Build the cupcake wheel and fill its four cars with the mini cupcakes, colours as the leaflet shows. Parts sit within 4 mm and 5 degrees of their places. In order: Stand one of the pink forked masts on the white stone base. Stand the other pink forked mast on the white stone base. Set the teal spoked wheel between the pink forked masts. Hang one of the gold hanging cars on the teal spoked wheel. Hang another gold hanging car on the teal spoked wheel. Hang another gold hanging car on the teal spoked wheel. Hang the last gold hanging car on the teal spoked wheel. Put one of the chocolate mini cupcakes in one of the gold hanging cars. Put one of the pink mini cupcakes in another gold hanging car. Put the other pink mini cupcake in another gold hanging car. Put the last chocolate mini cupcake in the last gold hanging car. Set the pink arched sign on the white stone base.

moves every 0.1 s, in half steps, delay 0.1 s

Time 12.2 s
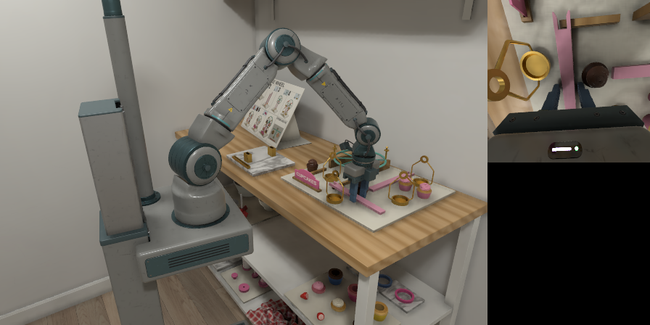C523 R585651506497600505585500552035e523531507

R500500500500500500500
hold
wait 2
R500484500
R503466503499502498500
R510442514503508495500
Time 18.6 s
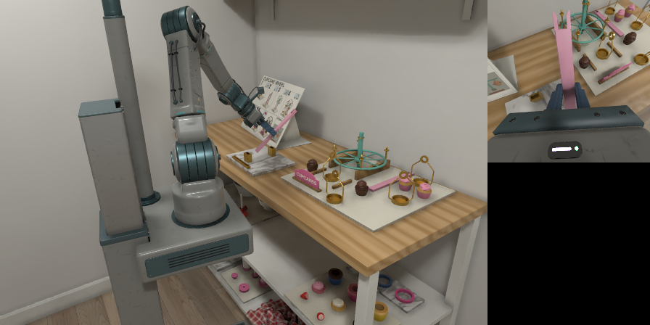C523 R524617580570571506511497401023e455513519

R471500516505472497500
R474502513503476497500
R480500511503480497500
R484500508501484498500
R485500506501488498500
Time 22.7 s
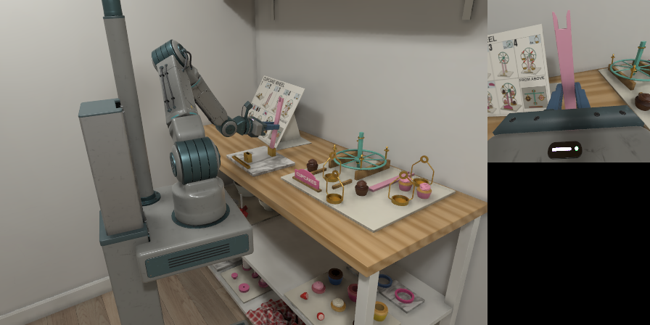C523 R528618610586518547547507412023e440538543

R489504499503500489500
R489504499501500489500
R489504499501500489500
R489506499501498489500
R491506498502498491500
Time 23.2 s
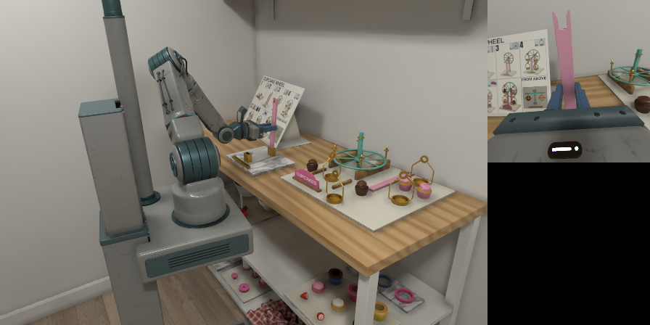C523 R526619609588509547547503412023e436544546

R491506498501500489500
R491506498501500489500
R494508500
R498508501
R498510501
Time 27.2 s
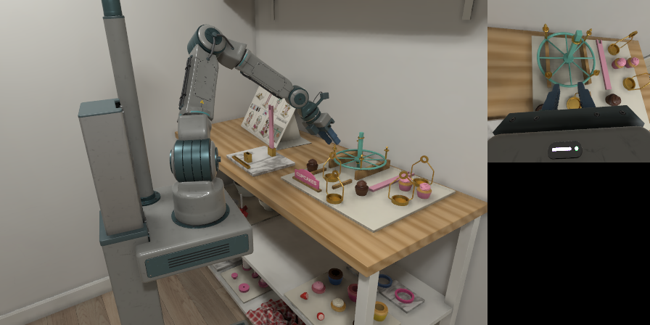C523 R577622562561579509547473416035e473529538

R609502433495506545500e651532475
R606508437499504546500
R601516443503504545500
R593524445503504543500
R580536450500502539500
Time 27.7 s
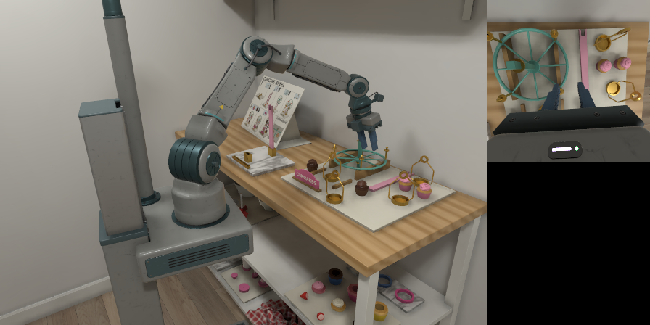C523 R607623544525597501552488415035e510540532

R564548461498500532500
R543554474497500521500
R523552486499500511500
R509538496
R502522499
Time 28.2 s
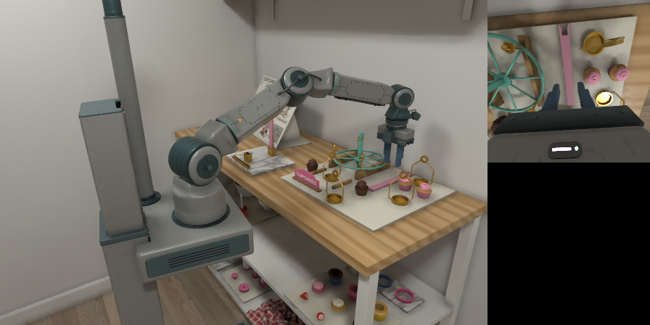C523 R622635535500600499552499415035e536561522

R500508500500500500500
hold
hold
R499512502
R499526502
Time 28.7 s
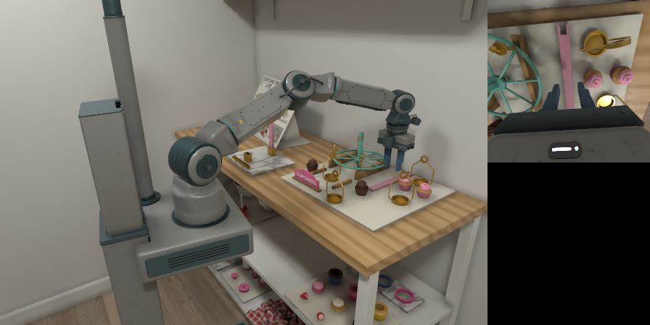C523 R622638535500600499553499415035e537563522

R497544503
R496550501501502502500
R496550501
R500542500502500499500
R500528500
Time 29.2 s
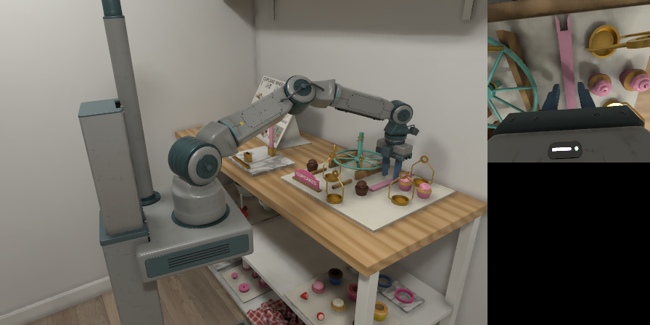C523 R621647535499600499552500415035e538567523

R499516498
R500506500
hold
R500500500500500500465
hold
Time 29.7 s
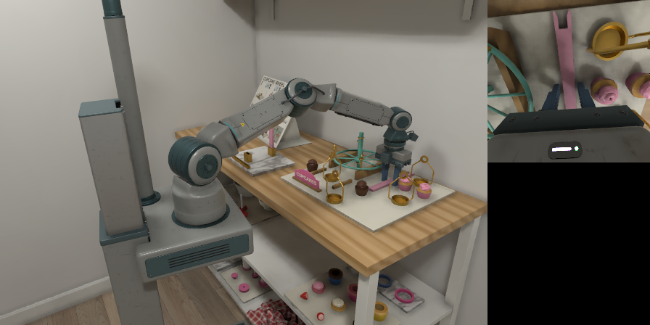C523 R621652535500600500552500415035e538569523

hold
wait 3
R500488500
R500472500
R499448504499500498500
R499430511499498496500
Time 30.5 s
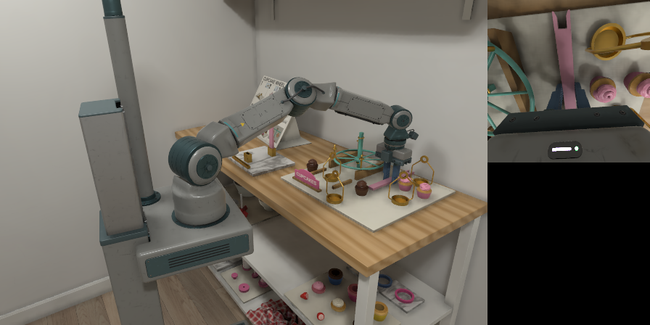C523 R621651535500600500552500415023e538568523

R493408531497492488500
R484398550497486480500
R466396567495480472500
R447406574494476469500
R425420571495474466500
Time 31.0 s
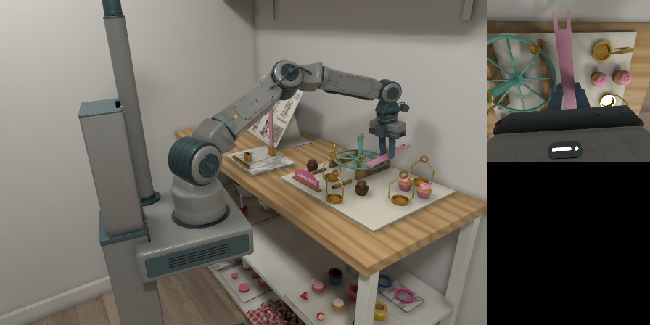C523 R618628544512599499559492420023e526554529

R408434561501474463500
R393448549509476465500
R383460536516478467500e361392466
R376470524524486471500
R380476517529492478500
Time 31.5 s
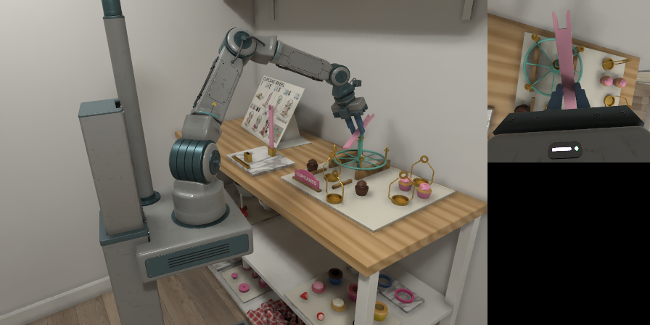C523 R595612559542590509569474433023e491528533

R421486508522498488500
R471496501509500496500
hold
hold
hold
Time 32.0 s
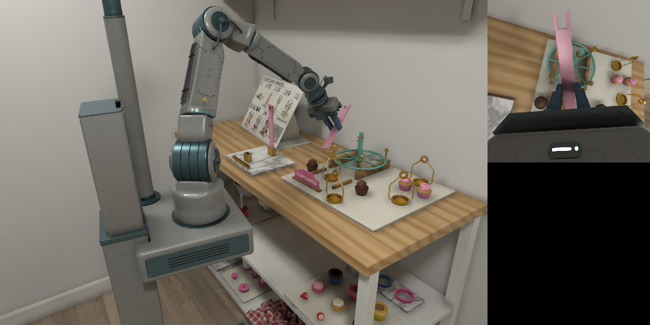C523 R579609562551583522569476432023e477516521

R497500503
R485506522504498501500
R460512552511498501500
R434516579516500500500
R411518593521502501500
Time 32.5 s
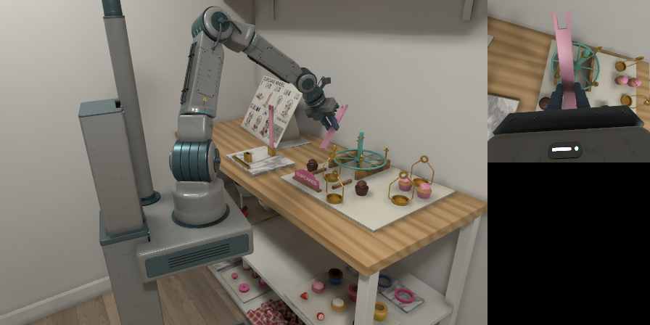C523 R575610566551582525570478431023e476516522

R398516591525504500500e448500507
R396512577525504502500e443498502
R402510559523506500500e446496498
R408508545521506501500e461490485
R421506529517506502500
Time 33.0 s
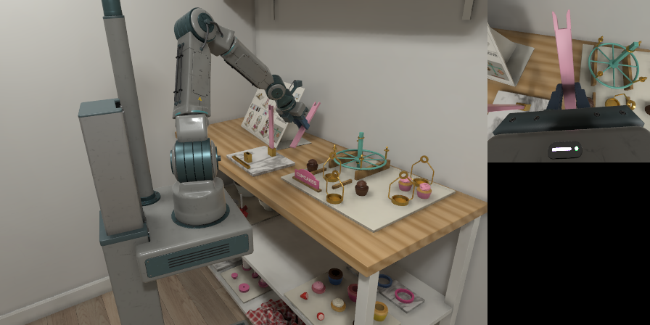C523 R553613586551577538568491427023e463516524

R440504516513506501500
R459502511509504502500
R467502507508504500500
R467502507508504500500e521490478
R468500504506504500500e518492481
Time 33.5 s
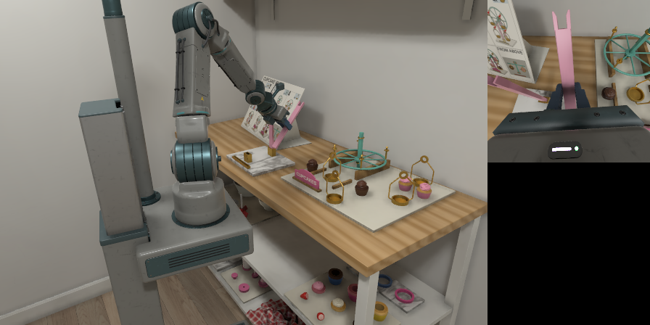C523 R536615592554572545564501423023e465511516

R476500502504502501500e510494489
R484500502
R494500502502500499500
hold
hold
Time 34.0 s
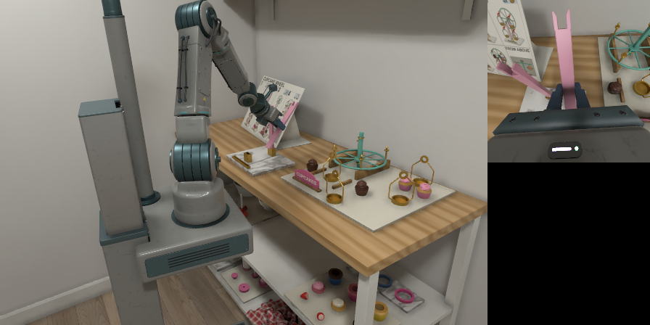C523 R531615593555570547562504422023e468510514

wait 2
R496500499
R482502501500502500500
R454502499499504498500e486498493
R417504493499508496500e480494487
R382506477499514496500e476490477
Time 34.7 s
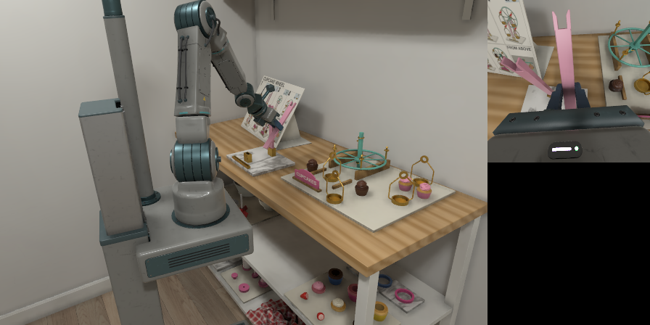C523 R527615593555569546561504421023e466510513

R360508454499518496500e470486473
R354508432499518496500e471486466
R369504416499516496500e474484463
R400500418499512496500e481486466
R441500439498508499500e489490474
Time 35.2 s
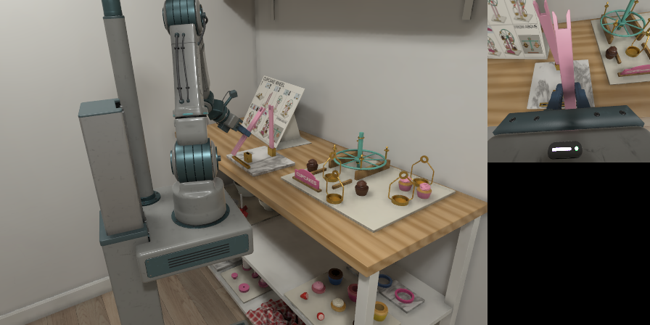C523 R494617581564567538550501414023e459506506

R474500472
R494500493
hold
hold
R509500512505500495500
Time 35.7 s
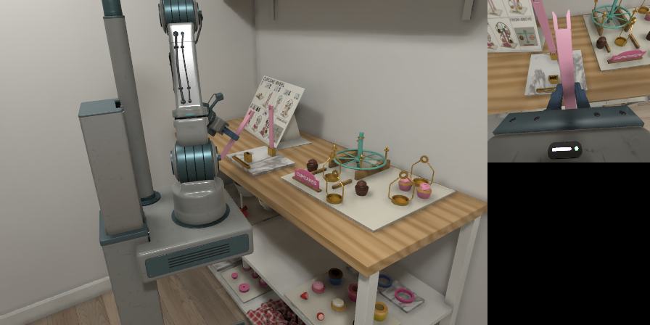C523 R486616573565567535547500412023e458505502

R521500526510502489500
R532500543515504479500
R539500554520504474500
R542498559524502471500
R544496559525502471500
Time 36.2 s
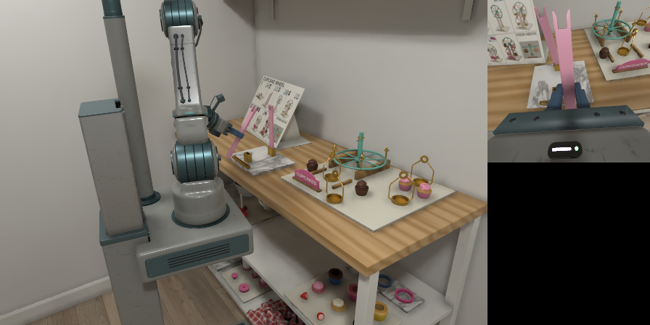C523 R492616580574555539545503411023e456509511

R544496557525502471500
R541498553524504471500
R532498543517502479500
R522498529511502487500
R512498513
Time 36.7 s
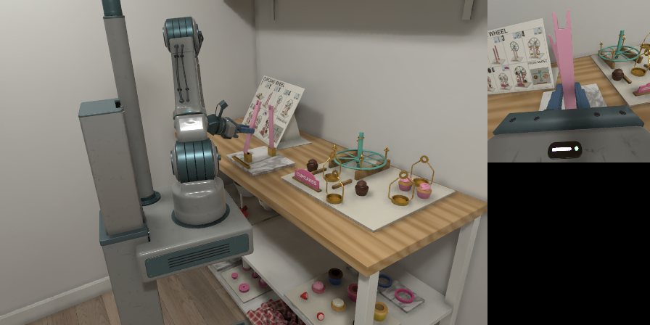C523 R503616594585528545545509411023e454520529

R505500505501500498500
hold
hold
hold
R499502498
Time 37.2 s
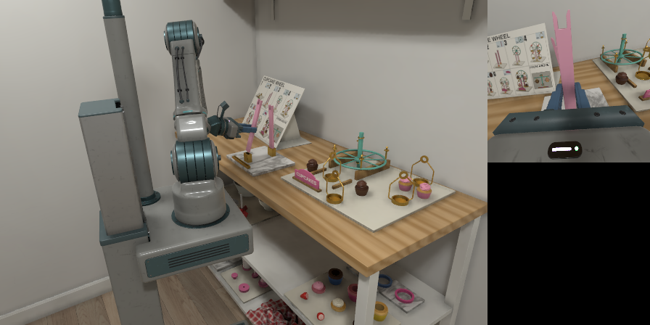C523 R504616596585525546545510411023e454522531

R498506499
R498510499
R500510500
hold
R502502499
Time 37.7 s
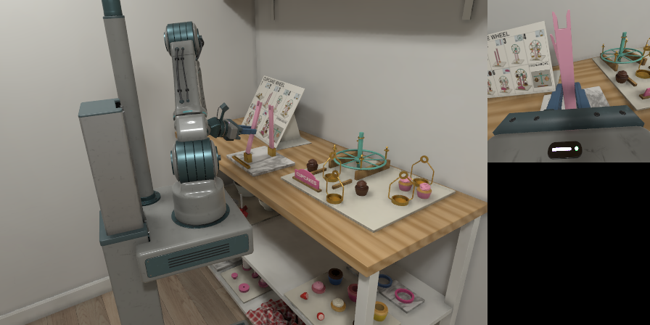C523 R504618596585525546545510411023e453523532

R504500499
R503500497
R499500498501498496500
R495502497502498491500
R491502498501500489500
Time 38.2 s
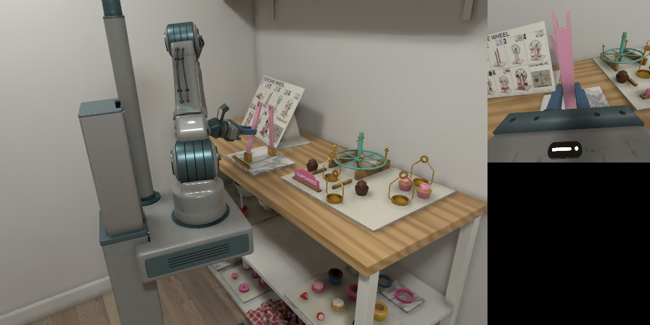C523 R504618596585523547546510412023e453523532

R491504498501500487500
R491502498501500487500
R491502498501500487500
R491504498501500487500
R491504498501498487500
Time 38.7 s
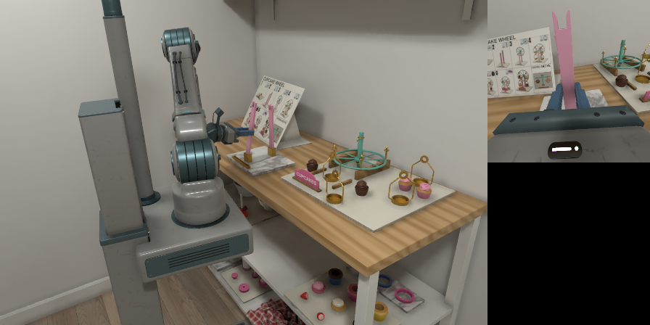C523 R502618595587515547547506412023e450527536

R489504499501500487500
R491504498501500487500
R492506500501500487500
R492506500499500490500
R492506500501500489500
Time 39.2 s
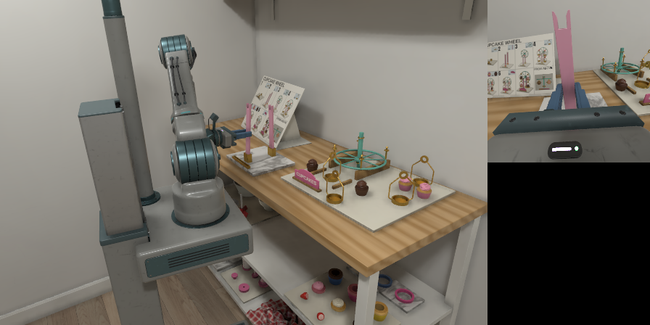C523 R499620595588505547547502412023e446532540

R491506498501500489500
R495506497502500491500
R499508498
R500510500
R502510499
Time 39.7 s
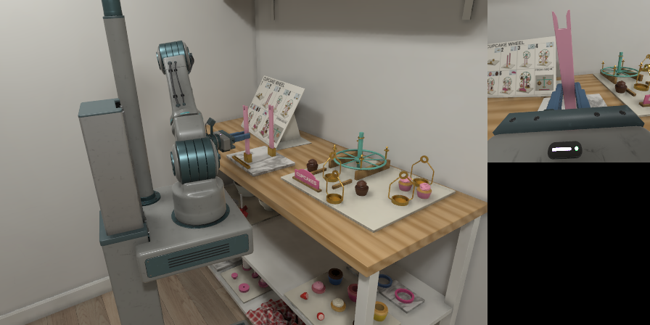C523 R498621595588499548548500412023e443537543

R502510499
R502510499
R500512500
R500510500
R500510500
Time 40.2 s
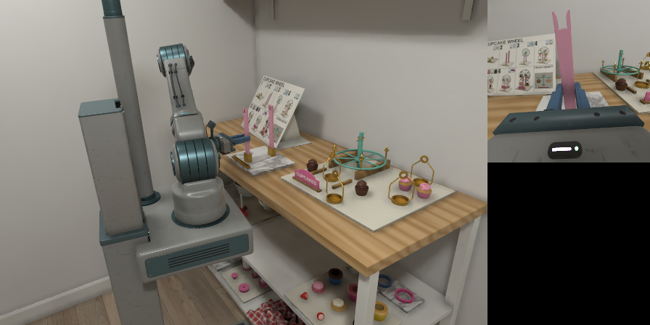C523 R498624595588499547547500412023e443539545

R502510499
hold
hold
R500502500500500500512
hold
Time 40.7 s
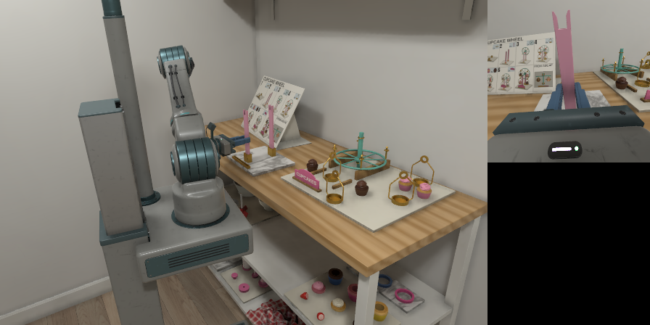C523 R498626595588499548548500412023e442541546

hold
hold
hold
R495498495
R485500489
R466500482
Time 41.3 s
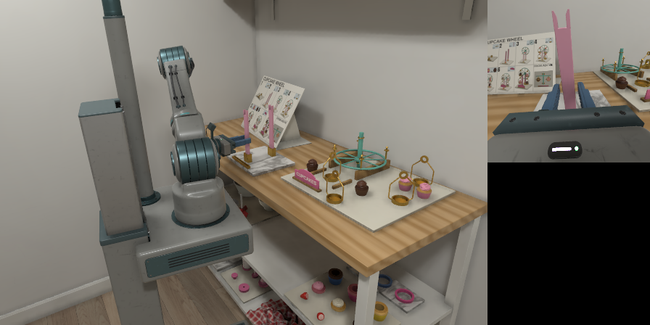C523 R498626595588499547547500412035e442541546

R450500474498500501500
R449500462495500505500
R461502452492500510505
R498500453488502516500
R537500461484504517500
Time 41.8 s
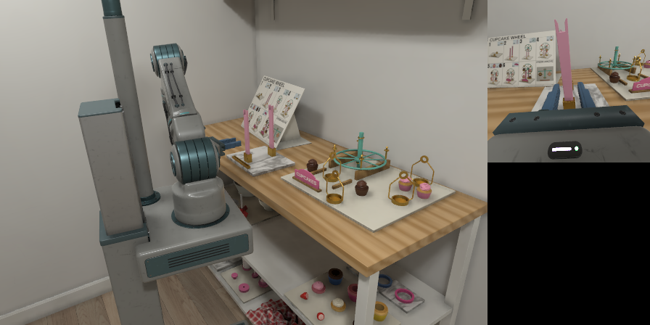C523 R487626587588503548548499412039e438538542

R581500471476506521500e559442466
R607502476468508527500
R624500476461510533500
R632500476457508534500
R633502478457506532500
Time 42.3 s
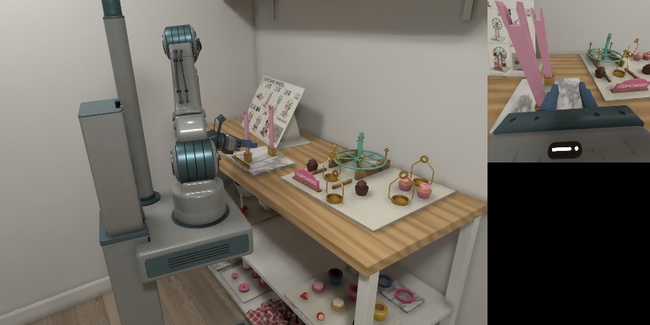C523 R503626580587528540545490411040e454523532

R633500480462502530500
R632498482472498526500
R632496484479496522500
R633496486490496519500
R633494488502496516500
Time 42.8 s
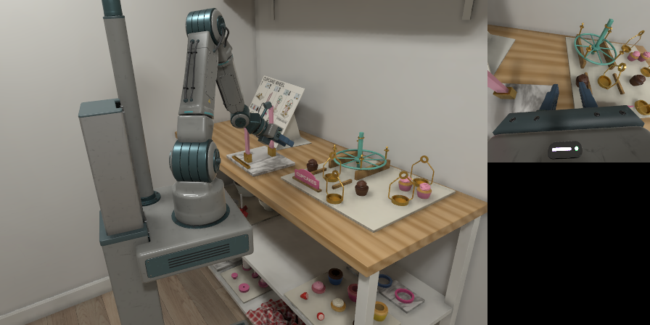C523 R540627574576561523548473416040e474515521

R632494484514496513500
R628494483520496513500
R625494480522498513500
R625494474521500515500
R613498473516502514500
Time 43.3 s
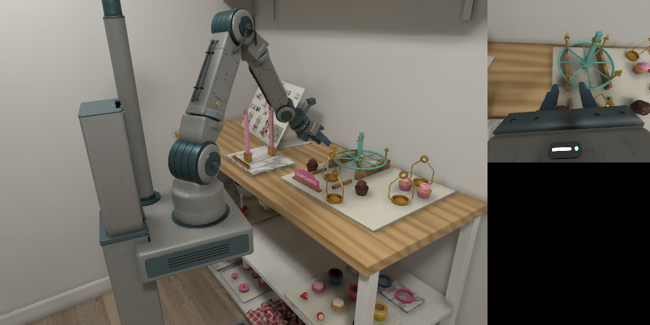C523 R570625571567567531552486416040e494516514

R599502476510500514500e585520453
R574504489e566522466
R553504497503500503500e545520482
R528506503
R514508507
